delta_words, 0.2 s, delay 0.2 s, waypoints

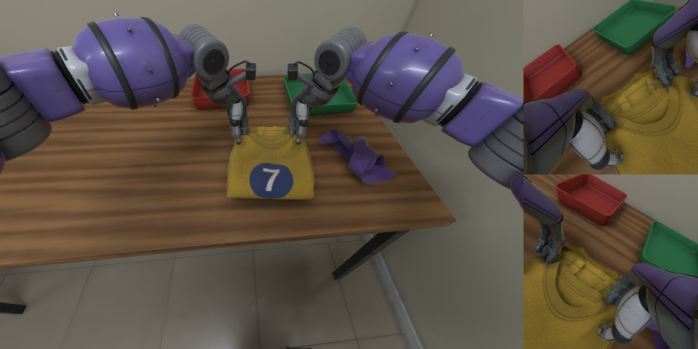R 93 365 423, -11 94 -34, -10 33 94, 34, tips 15 22 124, 21 71 125, 4 71 126, -13 72 122. L -56 362 420, 9 94 -34, -13 -33 -93, 34, tips 15 -22 124, 21 -71 126, 4 -72 126, -13 -72 122. Base. Head 0 52. Camera 436, 0 78 62, 100 0 0

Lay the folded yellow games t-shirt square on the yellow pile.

R down 2 near 2 tipaway 5 open 1t500500500i500500500m500500499r500500500 L left 1 down 2 near 3 tipaway 5 tipright 1 open 1t500500500i500500500r500500500 B500500500 E500500
